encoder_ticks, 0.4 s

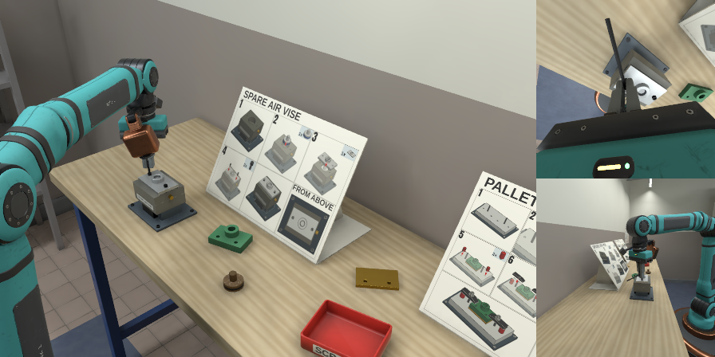R joints -31 1 94 -2 91 168, 566 300 1004, -8 -8 -99, 69 -73 1, 5. Camera -73 -764 1678, 61 60 -52, 69 -72 -3
1691,2062,3117,2029,3081,3960,5

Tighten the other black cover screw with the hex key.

1691,2061,3100,2028,3097,3897,0
